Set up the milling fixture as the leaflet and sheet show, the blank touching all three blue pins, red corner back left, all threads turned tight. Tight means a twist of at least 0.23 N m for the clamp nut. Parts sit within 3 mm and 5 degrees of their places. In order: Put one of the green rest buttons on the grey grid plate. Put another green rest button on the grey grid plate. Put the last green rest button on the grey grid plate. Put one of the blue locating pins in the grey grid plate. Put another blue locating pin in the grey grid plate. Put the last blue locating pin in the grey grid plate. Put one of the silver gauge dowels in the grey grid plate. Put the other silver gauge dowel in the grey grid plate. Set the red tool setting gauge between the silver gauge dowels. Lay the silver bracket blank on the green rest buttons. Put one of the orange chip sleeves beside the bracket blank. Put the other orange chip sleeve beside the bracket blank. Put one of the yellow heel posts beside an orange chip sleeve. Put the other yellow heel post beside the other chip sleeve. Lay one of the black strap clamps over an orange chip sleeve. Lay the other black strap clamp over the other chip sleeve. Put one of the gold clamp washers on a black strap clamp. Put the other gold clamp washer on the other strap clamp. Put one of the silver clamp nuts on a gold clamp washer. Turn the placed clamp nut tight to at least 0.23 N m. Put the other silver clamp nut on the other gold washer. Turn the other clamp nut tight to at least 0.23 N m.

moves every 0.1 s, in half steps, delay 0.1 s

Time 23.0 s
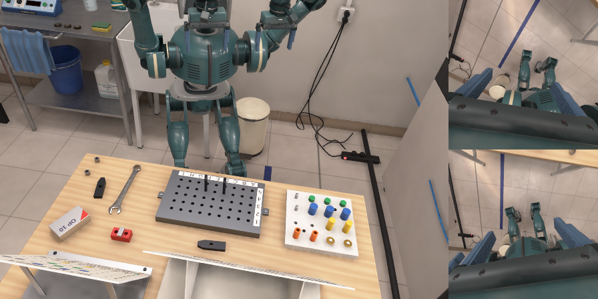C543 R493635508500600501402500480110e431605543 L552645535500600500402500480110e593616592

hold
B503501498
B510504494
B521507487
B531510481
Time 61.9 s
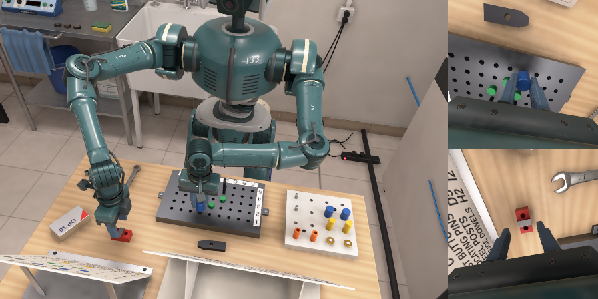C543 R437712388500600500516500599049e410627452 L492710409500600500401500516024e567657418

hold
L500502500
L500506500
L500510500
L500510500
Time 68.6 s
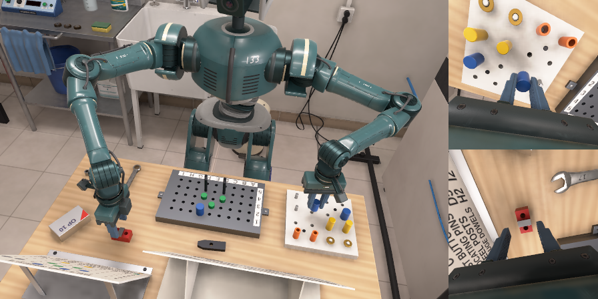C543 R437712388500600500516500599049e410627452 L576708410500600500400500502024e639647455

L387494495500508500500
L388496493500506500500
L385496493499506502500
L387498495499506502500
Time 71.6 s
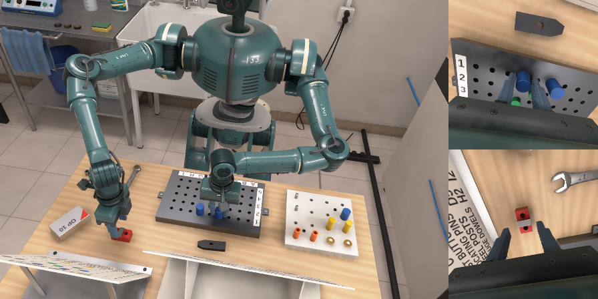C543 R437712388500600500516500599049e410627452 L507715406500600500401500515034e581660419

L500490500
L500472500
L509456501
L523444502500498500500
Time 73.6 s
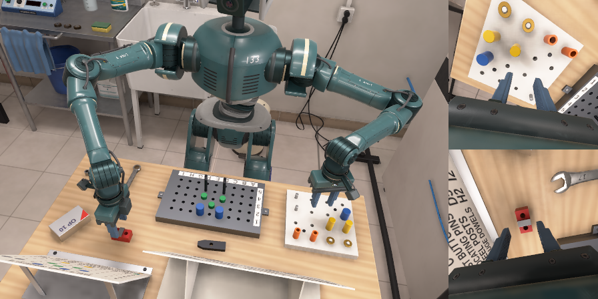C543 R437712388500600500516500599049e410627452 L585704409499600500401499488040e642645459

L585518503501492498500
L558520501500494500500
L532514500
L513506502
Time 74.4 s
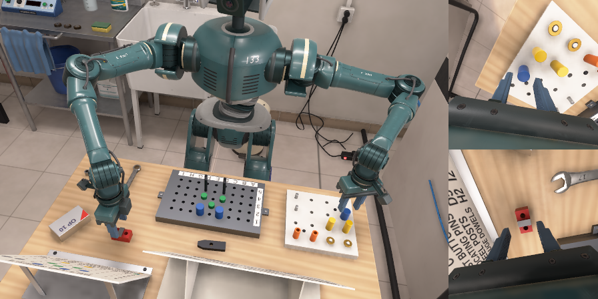C543 R437712388500600500516500599049e410627452 L604709409500600500402500482040e646641471

L498524499
L499534497
L501536498
L500526500
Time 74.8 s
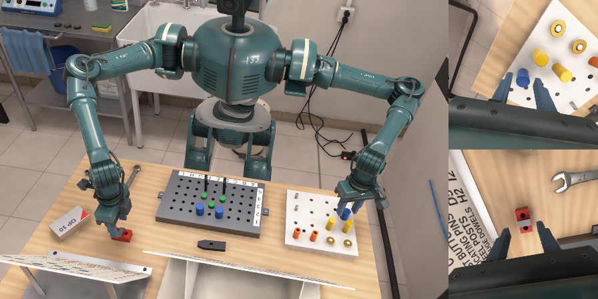C543 R437712388500600500516500599049e410627452 L604714409500600500402500482040e646642470

hold
L500502500
L500500500
L500500500500498500460
hold
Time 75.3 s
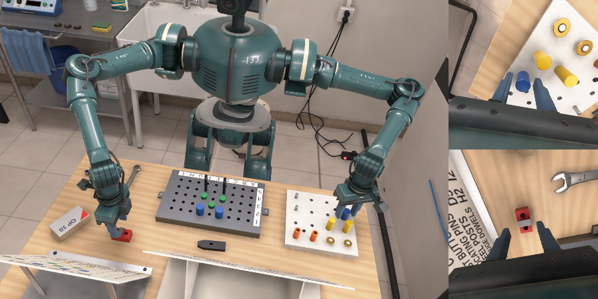C543 R437712388500600500516500599049e410627452 L604716409500600500402500482040e646643469

hold
hold
hold
hold
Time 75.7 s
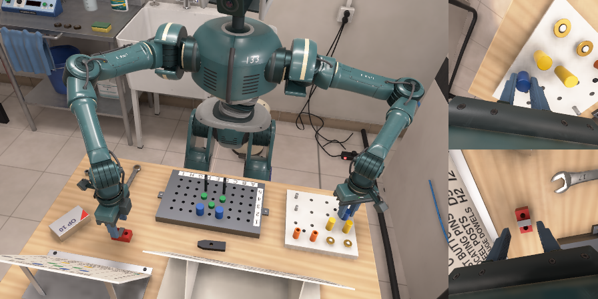C543 R437712388500600500516500599049e410627452 L604716409500600500402500481024e646643469

L500492500
L500476500
L483462500498502499500
L454462502500506500500
L427470503500508500500
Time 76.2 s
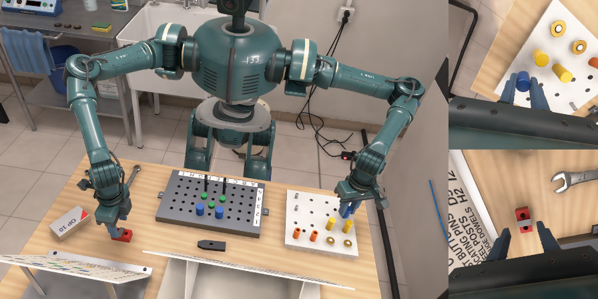C543 R437712388500600500516500599049e410627452 L602711409500600500402500482024e646643468

L408480502501510498500e479516446
L397488504501512498500e467518431
L393492504500512500500
L395494505501512503500
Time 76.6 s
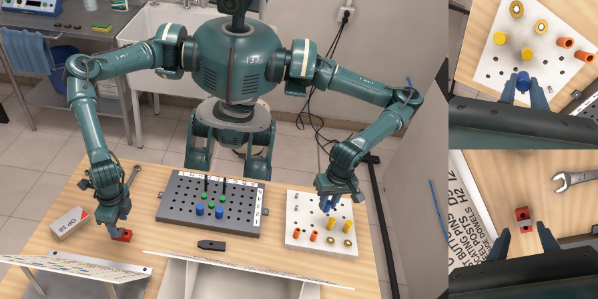C543 R437712388500600500516500599049e410627452 L582707410501600500401501490024e639647455

L395494505501512503500
L396496503500512500500
L394498502500512500500
L393500504500512500500
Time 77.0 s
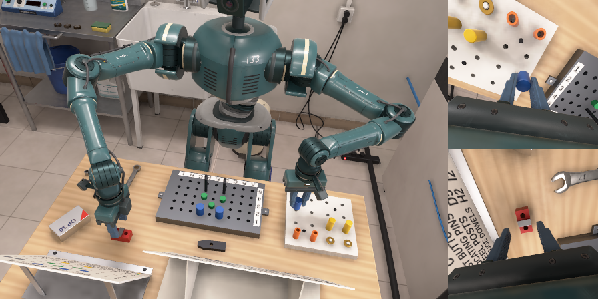C543 R437712388500600500516500599049e410627452 L562706411500600500400500498024e630651443

L395500505500510500500
L395500505500510500500
L396502503499512502500
L397504504499512502500
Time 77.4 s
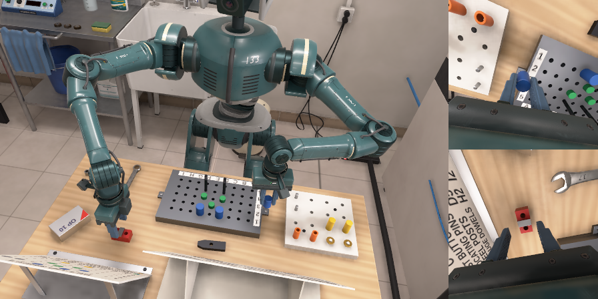C543 R437712388500600500516500599049e410627452 L540706411501600500400501506024e613656429

L402508505500512500500
L417510503500510500500
L443514502
L467512502501502503500
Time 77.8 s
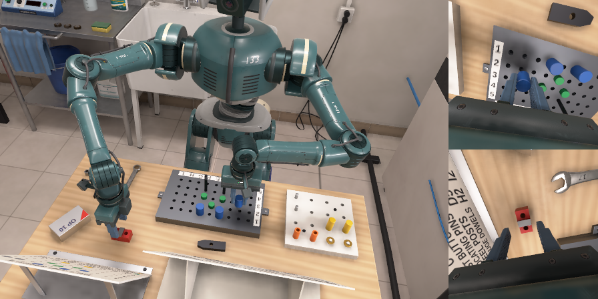C543 R437712388500600500516500599049e410627452 L518708412501600500401501515024e591659420

hold
hold
hold
L500502500
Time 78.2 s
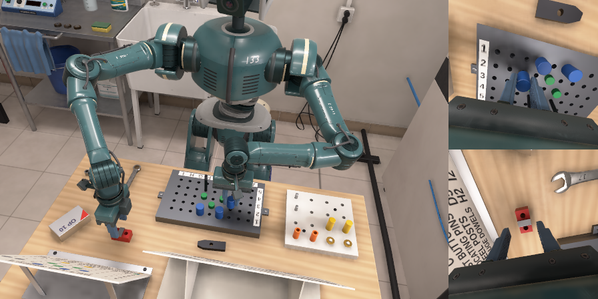C543 R437712388500600500516500599049e410627452 L515710412500600500401500515024e590659420

L500506500
L500510500
L500512500
L500514500
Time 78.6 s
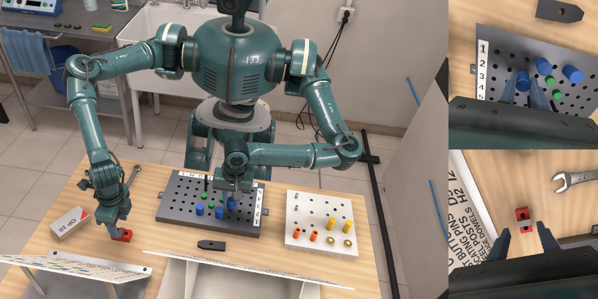C543 R437712388500600500516500599049e410627452 L515711412500600500401500515024e590660420

L500514500
L500514500
L500512500
hold
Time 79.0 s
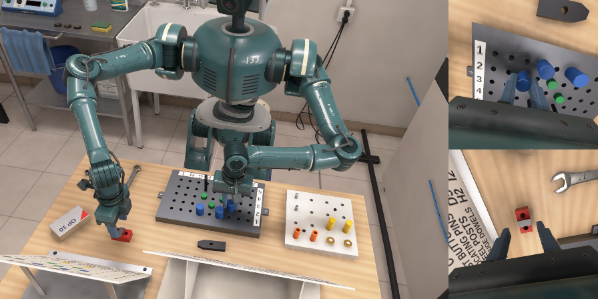C543 R437712388500600500516500599049e410627452 L515714412500600500401500515024e590661421

hold
hold
L500504500500500500510
hold
hold
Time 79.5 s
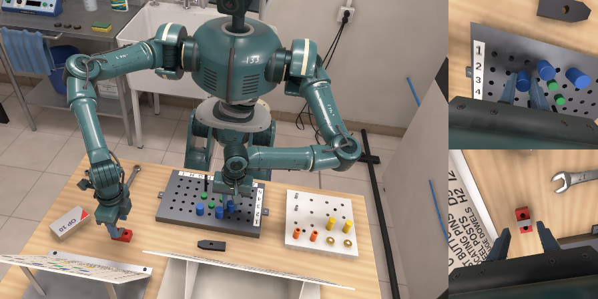C543 R437712388500600500516500599049e410627452 L515715412500600500401500515025e590662421

hold
L500490500
L500472500
L509454501
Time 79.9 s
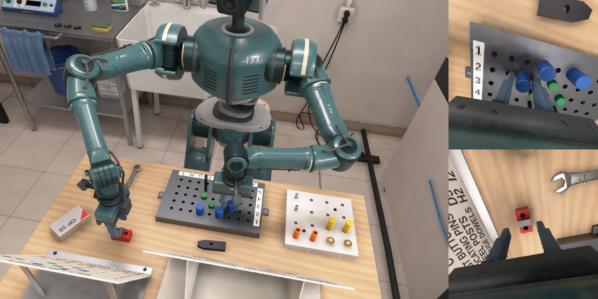C543 R437712388500600500516500599049e410627452 L515714412500600500401500515034e590661421

L523440502
L549444503500500500497
L580464504
L603488506501500498496
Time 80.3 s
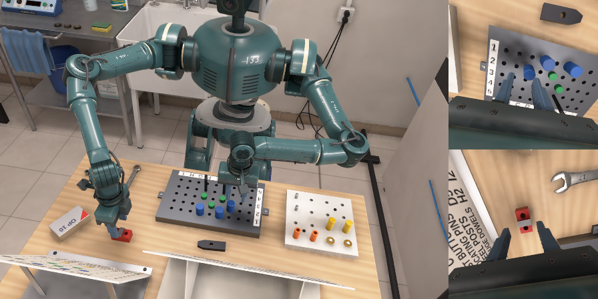C543 R437712388500600500516500599049e410627452 L521704413500600500401500515033e596656421

L610504506
L610514506
L609520505500500500500
L606526505500500500496
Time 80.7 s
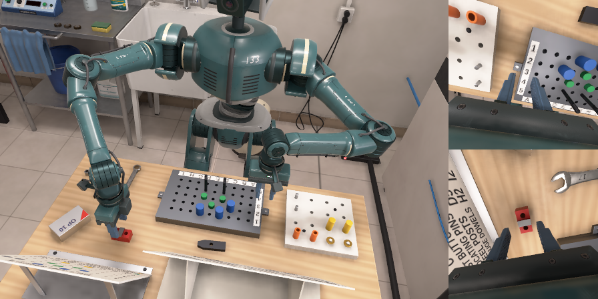C543 R437712388500600500516500599049e410627452 L543703414500600500401500515029e616654431

L599530505
L581532505
L557530503
L530522502
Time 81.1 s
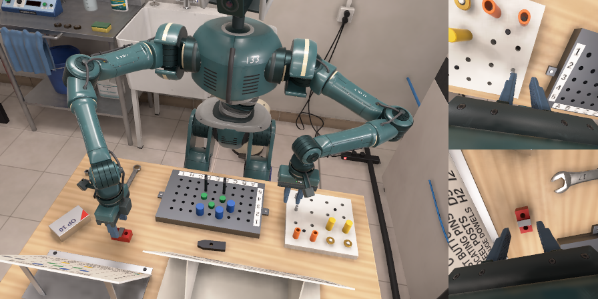C543 R437712388500600500516500599049e410627452 L565710415500600500401500515025e634652448

L512512501
hold
hold
hold
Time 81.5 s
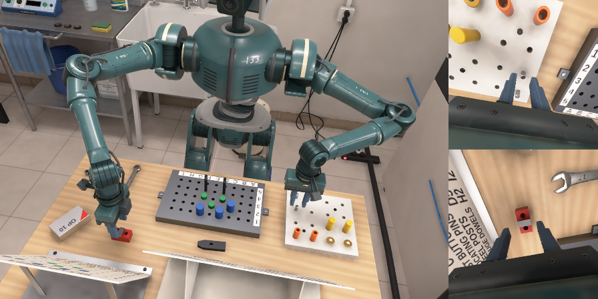C543 R437712388500600500516500599049e410627452 L567712415500600500401500515025e635652449

L498512499
L500524500
L500530500
L500526500
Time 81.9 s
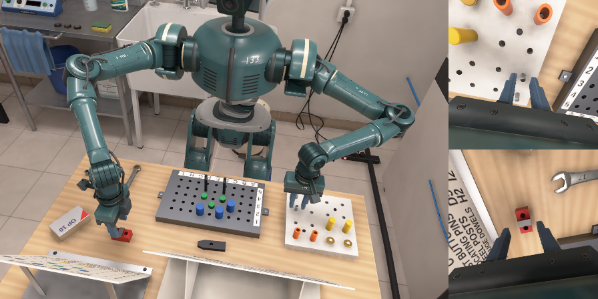C543 R437712388500600500516500599049e410627452 L567716415500600500401500515025e634653449

L500516500
hold
hold
L500500500498500499474
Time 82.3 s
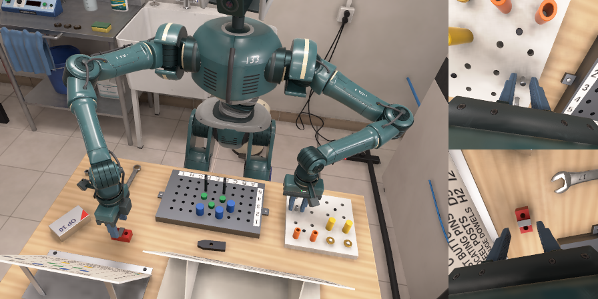C543 R437712388500600500516500599049e410627452 L567718415500600500401500515025e634654449

hold
hold
hold
hold
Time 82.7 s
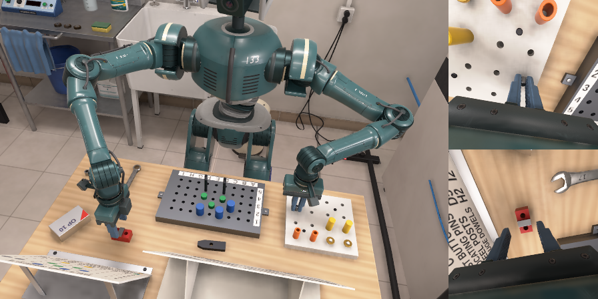C543 R437712388500600500516500599049e410627452 L567718415500600500401500515008e634654449

hold
L500496500
L500482500
L497466501
L480450501
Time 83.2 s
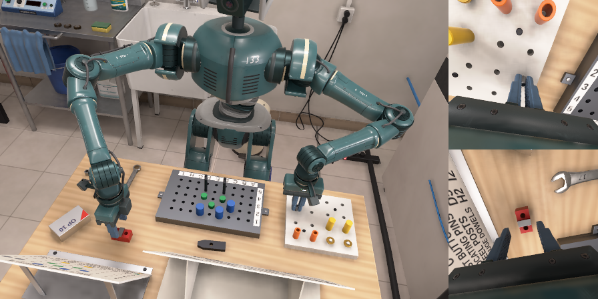C543 R437712388500600500516500599049e410627452 L567717415500600500401500515008e634653449

L456444501502500501500e473490465
L427452503e454496444
L407464504
L397476504
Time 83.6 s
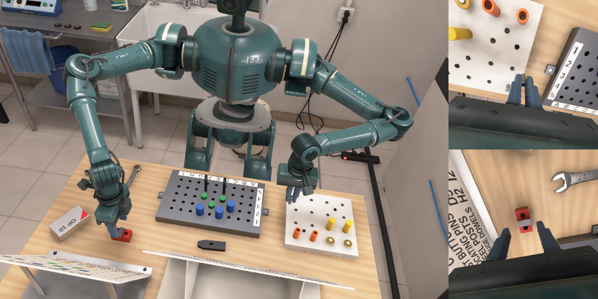C543 R437712388500600500516500599049e410627452 L559706415500600500401500515008e629652442

L395482505
L392486505
L392490505
L392494505
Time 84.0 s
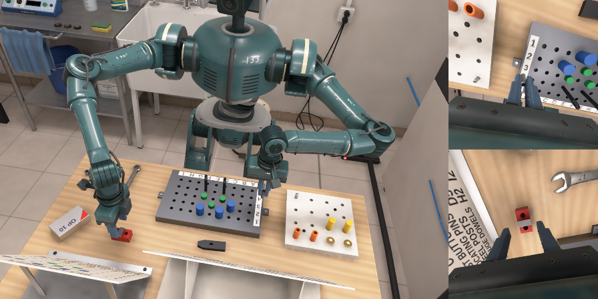C543 R437712388500600500516500599049e410627452 L534702417500600500401500515008e605655424

L392496505
L393500506
L395502505
L395504505
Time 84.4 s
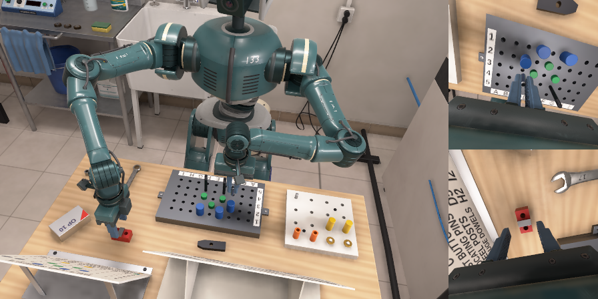C543 R437712388500600500516500599049e410627452 L514701418500600500401500515008e588656419

L395506505
L395512505
L395518505
L400526504
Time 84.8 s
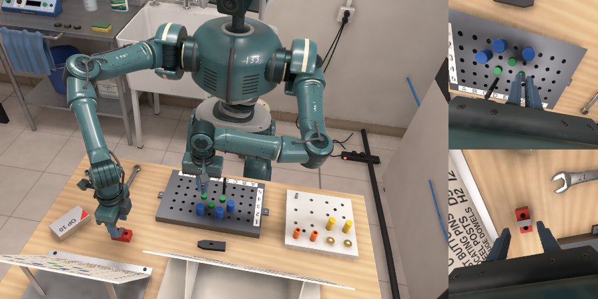C543 R437712388500600500516500599049e410627452 L491703418501600500401501515008e566656417

L413532503
L437534503
L466532500
L488522499
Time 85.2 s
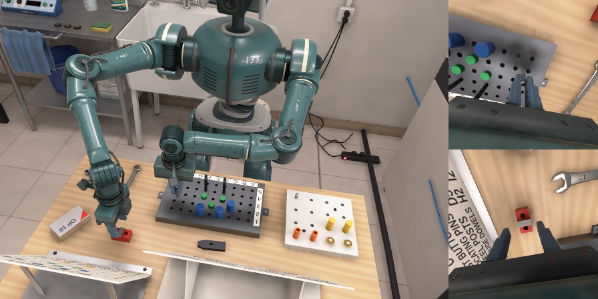C543 R437712388500600500516500599049e410627452 L473709419501600500401501515008e548657421

L498508499
hold
hold
L500502500
L500506500
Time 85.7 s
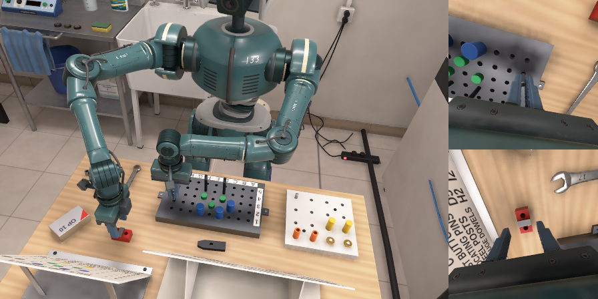C543 R437712388500600500516500599049e410627452 L471712419500600500401500515008e546658422

L500510500
L500512500
L500516500
L500520500
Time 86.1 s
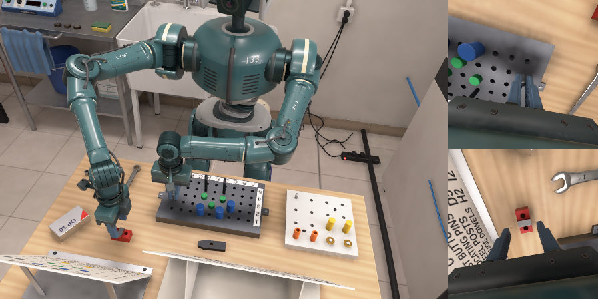C543 R437712388500600500516500599049e410627452 L471714419500600500401500515008e546658422

L500518500
L500514500
L500508500
hold
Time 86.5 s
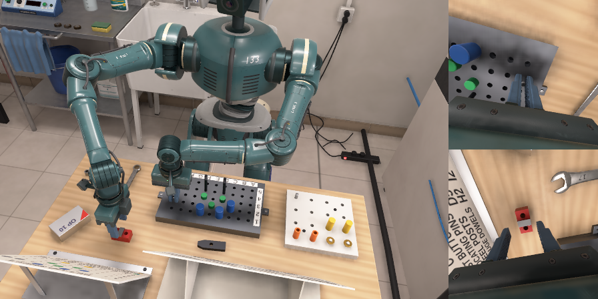C543 R437712388500600500516500599049e410627452 L471717419500600500401500515008e546660423

hold
L500502500501500498511
hold
L500502500500500500500
hold
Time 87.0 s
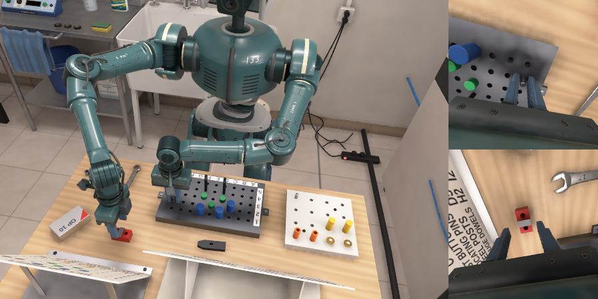C543 R437712388500600500516500599049e410627452 L471717419500600500401500515019e546660423

L500490500
L500472500
L510450500
L530434502
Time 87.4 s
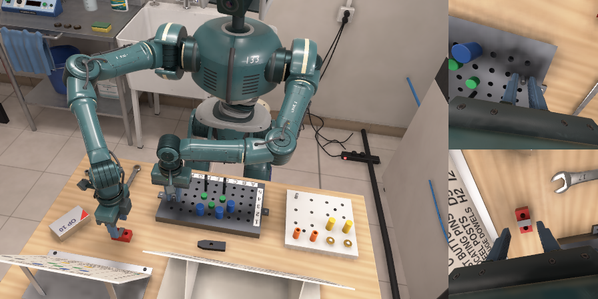C543 R437712388500600500516500599049e410627452 L471715419500600500401500515019e546659422

L558436504e554482479
L583446507
L601462509
L609472508
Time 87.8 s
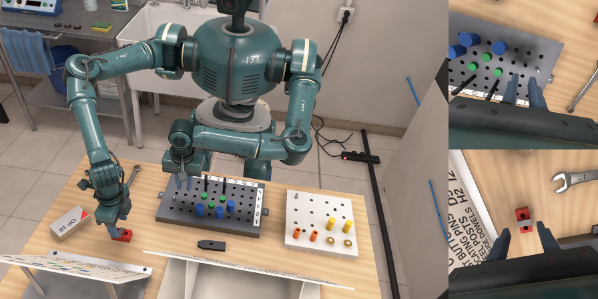C543 R437712388500600500516500599049e410627452 L482702420500600500401500515019e557655418

L611480509500500500503e609486493
L611486509e615474499
L612492510
L612498510
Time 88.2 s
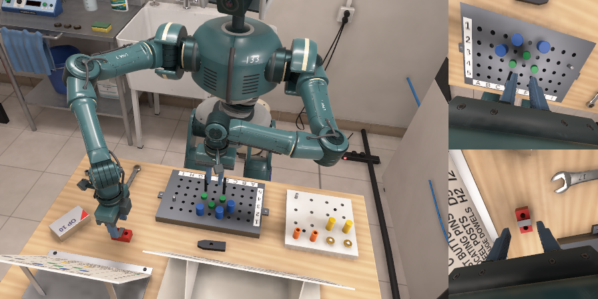C543 R437712388500600500516500599049e410627452 L505697422499600499401499515022e581651417

L614502508
L614506508
L612508510
L612512510
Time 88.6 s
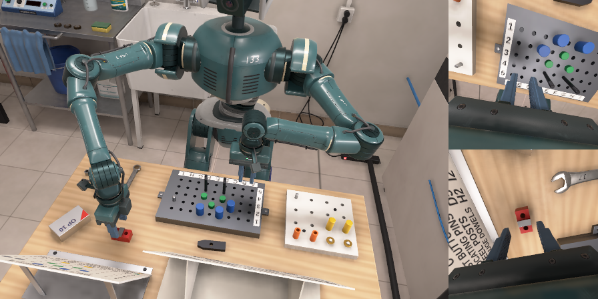C543 R437712388500600500516500599049e410627452 L532697424499600499401499515022e611650426

L612520510501500498503
L612526510
L604534509
L595544507
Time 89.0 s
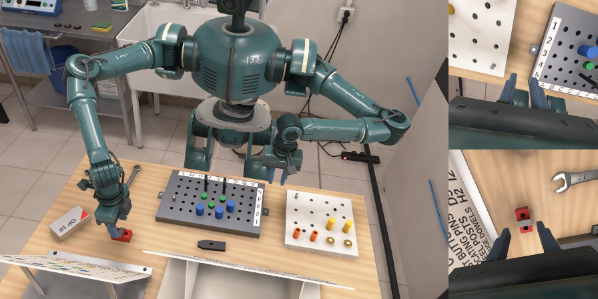C543 R437712388500600500516500599049e410627452 L553701426499600500401499515025e628649440

L574550505
L544546504
L519534501
hold
